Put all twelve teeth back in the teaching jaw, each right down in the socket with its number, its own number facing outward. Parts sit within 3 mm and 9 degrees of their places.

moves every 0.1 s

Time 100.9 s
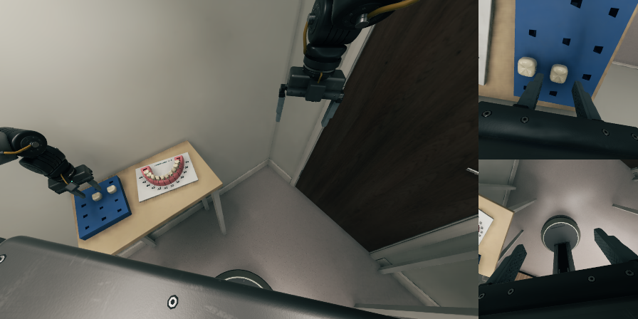C550 R542570340500600500598500481110e569476281 L349654334500600502418501442048e348555279

hold
hold
L501507500
L501515500
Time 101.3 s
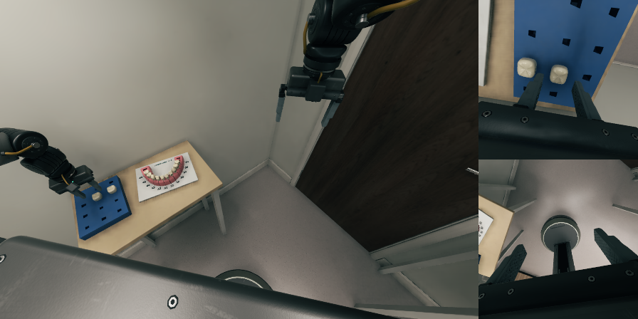C550 R542570340500600500598500481110e569476281 L349655334500600502418501442048e348556280

L500523500
L500523501
L500518500
L500511500500500500480
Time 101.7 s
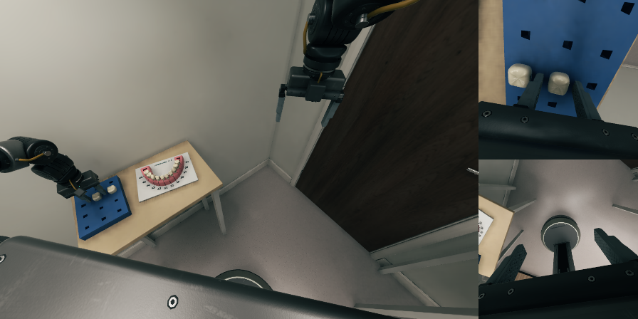C550 R542570340500600500598500481110e569476281 L349663334500600501418501442048e349558282

hold
L501502500
hold
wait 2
L501499499500500500497
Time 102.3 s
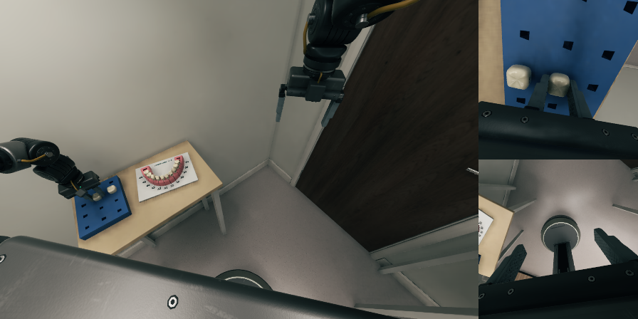C550 R542570340500600500598500481110e569476281 L348664334500600502418501442030e349559283

L501492499
L500483500
L501471501500501500500
L503463502500504500500
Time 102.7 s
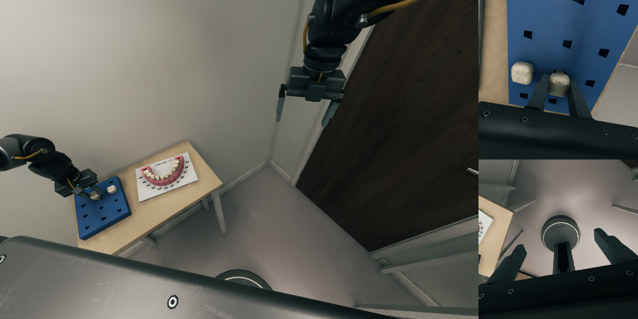C550 R542570340500600500598500481110e569476281 L349659334500600502418501442030e349557281

L511460507500514500500
L519464513500525500500
L529475520499538500500e506494517
L537486525499548500500e511497526
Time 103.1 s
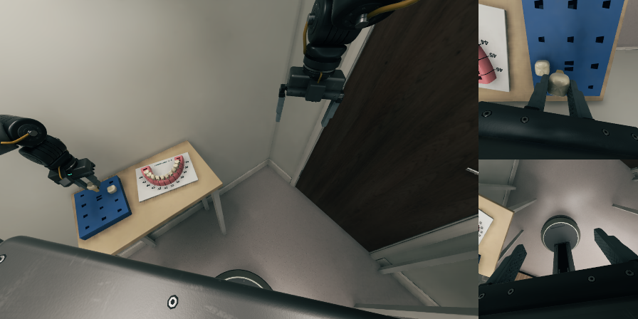C550 R542570340500600500598500481110e569476281 L355646338500600502405501468030e348554282

L541495528499554500500e515498533
L542499528499556500500e517500536
L543500529500557500500
L543500529500557500500
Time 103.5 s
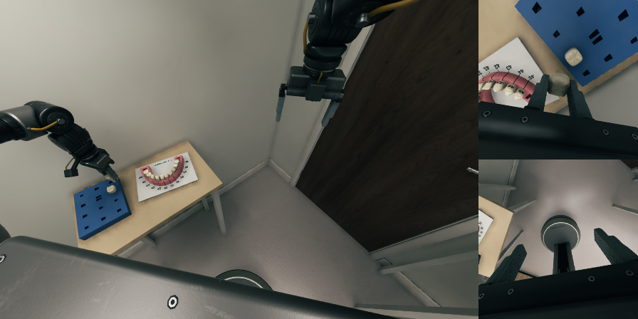C550 R542570340500600500598500481110e569476281 L371644349501600500408501538030e355553294

L543499528500557500500
L542500528500557500500
L542500529500557500500
L542500529500557500500e532495537
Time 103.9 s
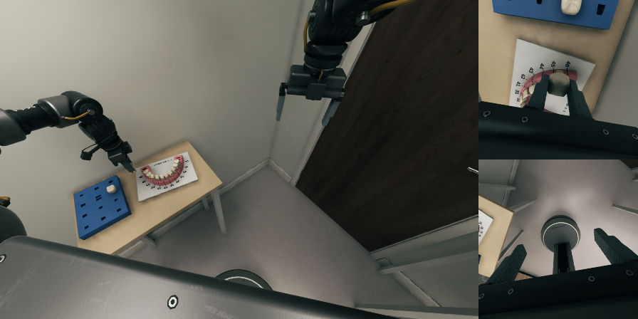C550 R542570340500600500598500481110e569476281 L385644358501600500450501587030e364553308

L543499529500557500500
L542499528500556499500
L542501528500557500500
L541500528501556500500
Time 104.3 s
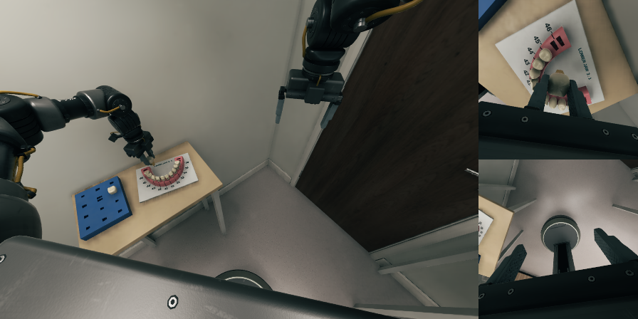C550 R542572340500600500598500481110e569477282 L401646369501600498522501598030e378553321

L542500529501557500500e542493531
L541500528500556500500e546492528
L538503526500551500500
L532507521500542500500
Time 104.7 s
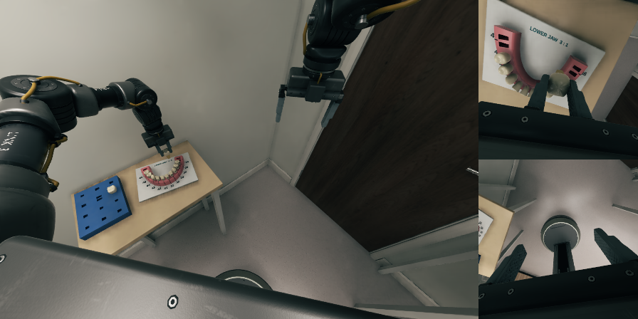C550 R542571340500600500598500481110e569476281 L418645380500600498586501551030e395550331

L521515514500529500500
L512519508500518500500
L504518503
L501514501
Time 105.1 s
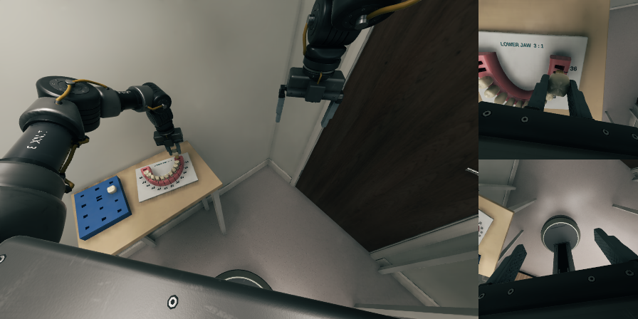C550 R542571340500600500598500481110e569476281 L424651384499600498597501525030e404554335

L500507500501500500500
hold
hold
hold
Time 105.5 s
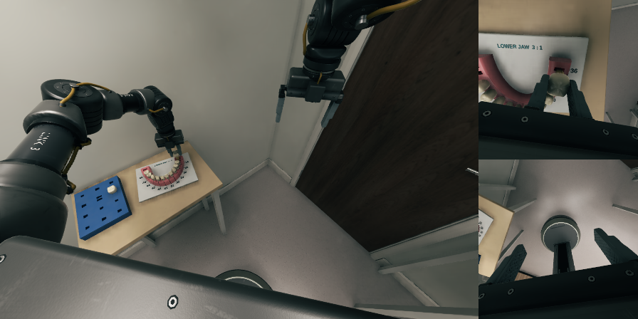C550 R542571340500600500598500481110e569476281 L424653384499600499597501524030e404555335

hold
L500501500
L499502499
L500504499
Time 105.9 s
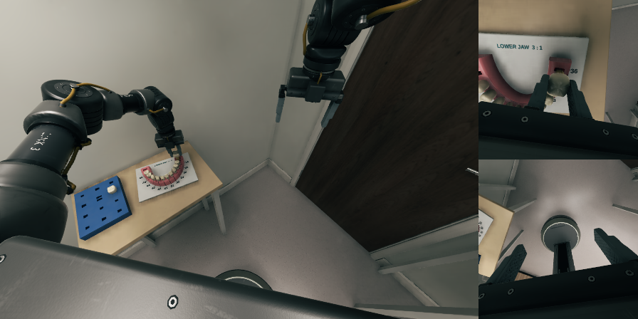C550 R542571340500600500598500481110e569476281 L424654384499600499597501524030e404555335

L500505499
L500506500
L500506500
L500507500
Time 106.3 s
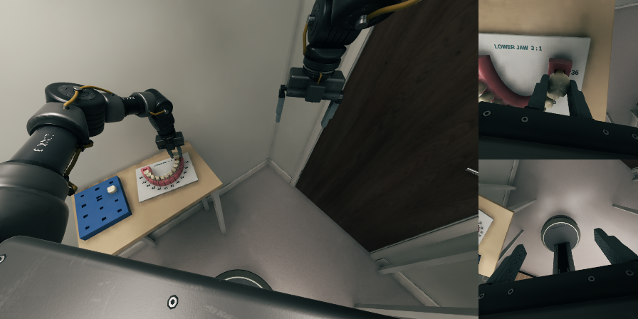C550 R542571340500600500598500481110e569476281 L424656384499600499597501524030e405557335

L500506500
L500506500
L500506500
L500507499
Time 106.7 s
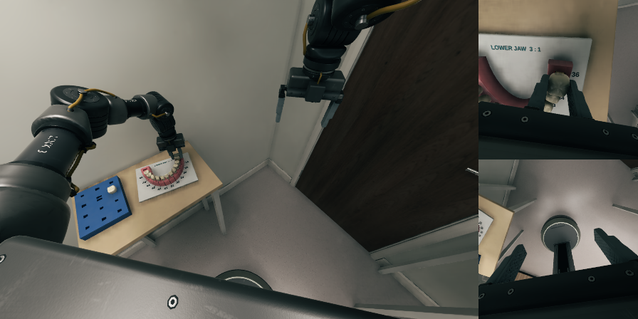C550 R542571340500600500598500481110e569476281 L424659384499600499597501524030e406558335

L500506500
L500506500
L500506500
L500507499
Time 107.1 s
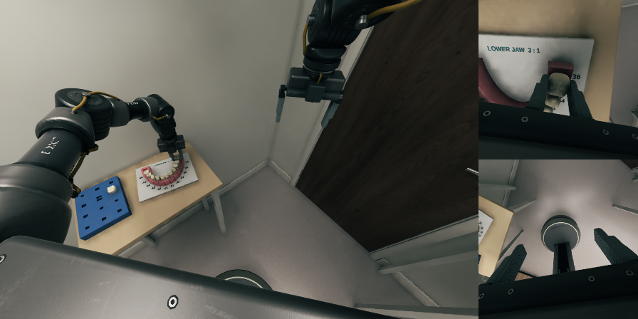C550 R542571340500600500598500481110e569476281 L424661384499600499597501524030e406560335

L500505500
hold
L500500500
hold
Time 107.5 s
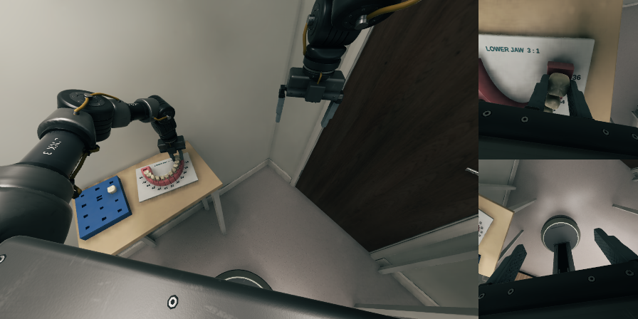C550 R542571340500600500598500481110e569476281 L424662384499600499597501524030e407561335

hold
hold
hold
L500500500500500500510
hold
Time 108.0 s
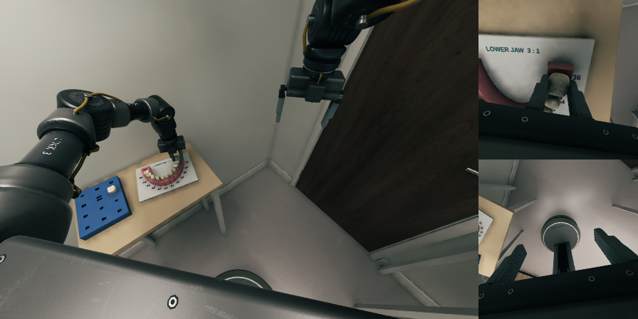C550 R542571340500600500598500481110e569476281 L424662384499600499597501524037e407561335

hold
hold
L500497499
L500492499
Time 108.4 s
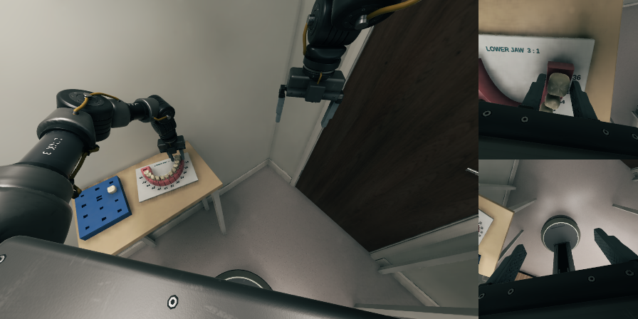C550 R542571340500600500598500481110e569476281 L424662384499600499597501524040e407561335

L500484499
L499477499
L494474496500499500507
L483479489500497500500
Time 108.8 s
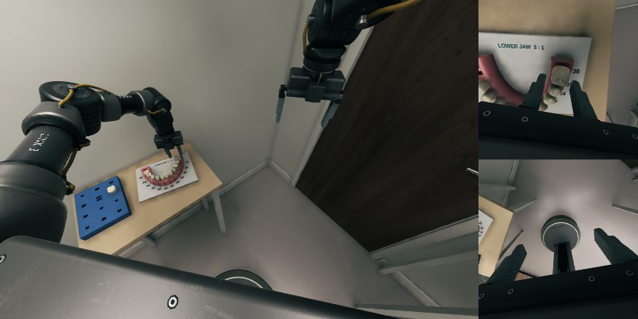C550 R542571340500600500598500481110e569476281 L423653383499600499597501525042e403556334

L471486480500495500500
L456494470500493500500
L447498464500491500500
L441500460500490500500
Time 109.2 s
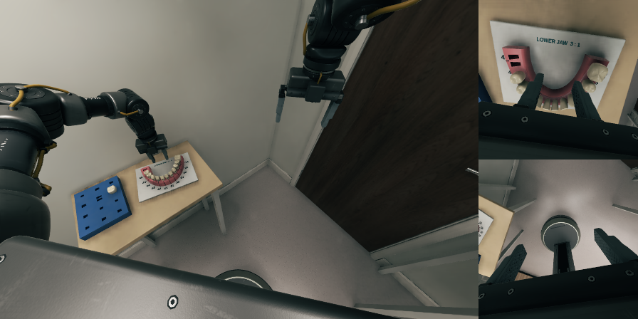C550 R542571340500600500598500481110e569476281 L406651372499600499594501534047e386552326

L441500460500490499500
L441500460499490500500
L442500460499490500500
L442500460499490500500e461497458
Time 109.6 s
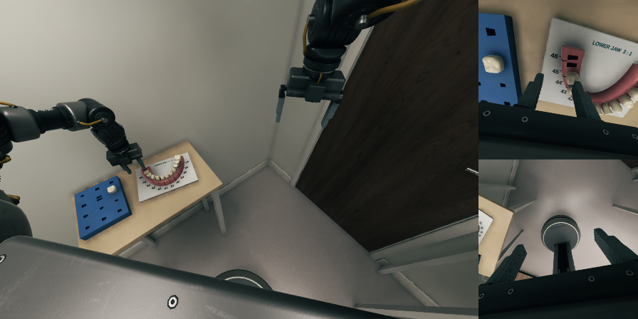C550 R542571340500600500598500481110e569476281 L384651358499600499589501546047e368552311

L442502460500490500500e464497456
L446505463500490500500
L453508468500492500500
L466509477500494500500
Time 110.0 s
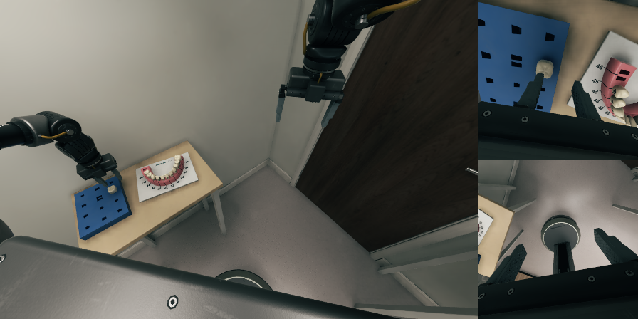C550 R542571340500600500598500481110e569476281 L364653345500600499583501556047e356552296

L479507485
L491503494
L497501498
hold
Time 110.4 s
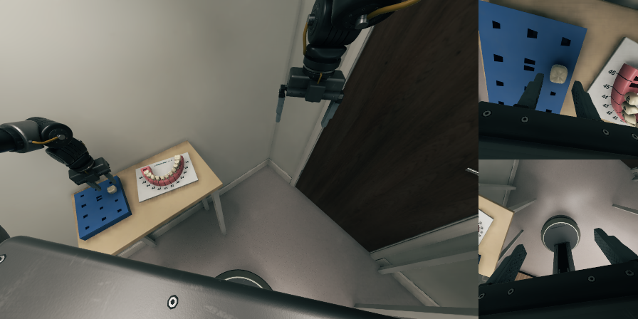C550 R542571340500600500598500481110e569476281 L360654342500600499582501558047e353552292

hold
L500508499500499500500
L500516499
L500522500
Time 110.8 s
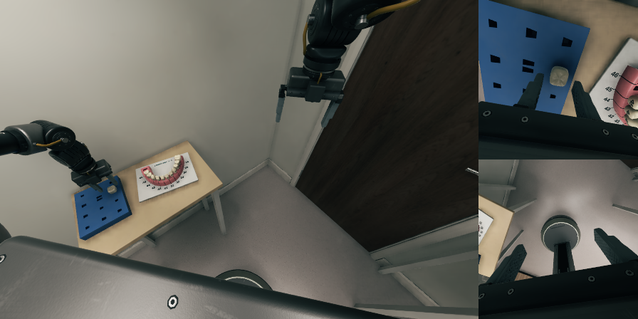C550 R542571340500600500598500481110e569476281 L360658342500600499581501558047e354553293

L501522500
L500518500
L500512500
hold
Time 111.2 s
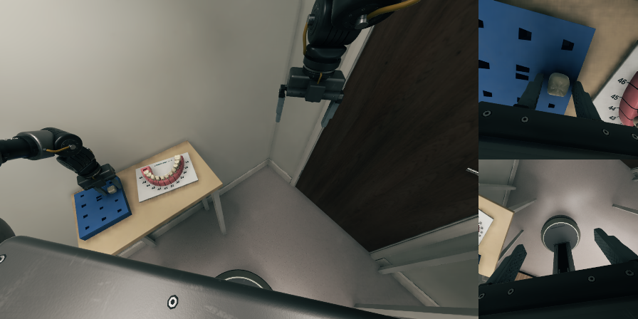C550 R542571340500600500598500481110e569476281 L360665342500600499581501559047e355556295

hold
hold
L501500500500500500480
hold
hold
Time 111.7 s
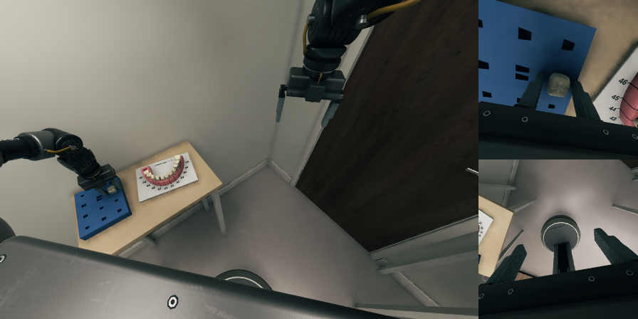C550 R542571340500600500598500481110e569476281 L360665342500600499581501559039e356557295

L500499500
hold
hold
L500496500
L500488500
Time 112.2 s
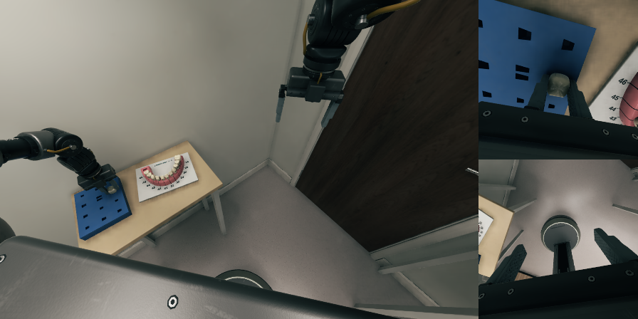C550 R542571340500600500598500481110e569476281 L360664342500600499581501558030e356556295

L501477500
L502467501
L507461506
L515460513
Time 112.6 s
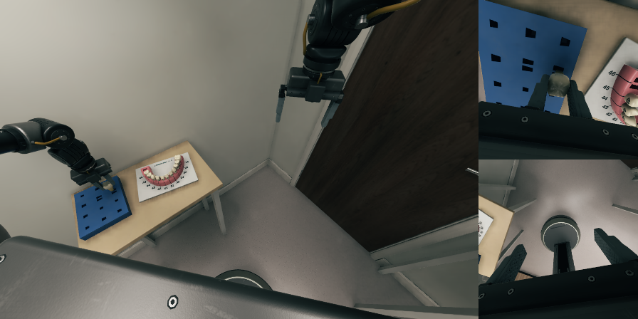C550 R542571340500600500598500481110e569476281 L361654343500600499581501559030e353553292

Re501500500 L525469522e510487518
L534481532
L540492537
L543497540
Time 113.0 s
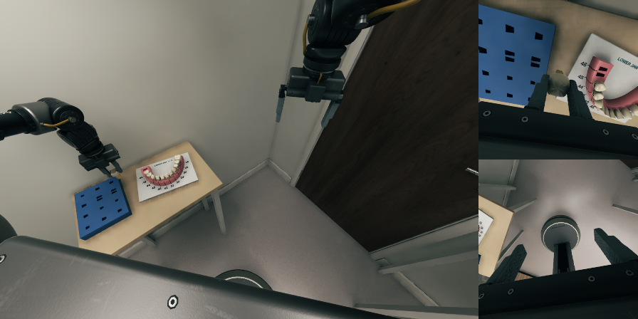C550 R542571340500600500598500481110e569476281 L372645353500600499581501558030e359549301

L541502538
L536506533
L527512525
L517517515
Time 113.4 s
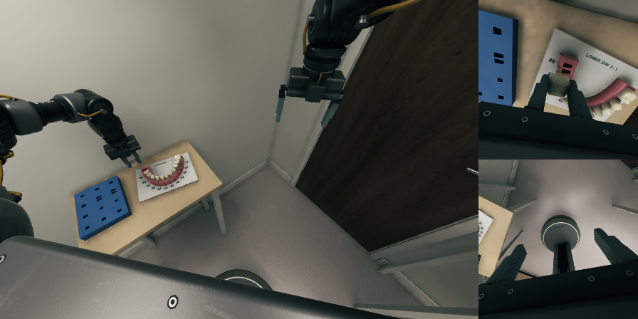C550 R542571340500600500598500481110e569476281 L386647366500600498581501558030e371551314

L509519508
L503516503
L500511500
hold
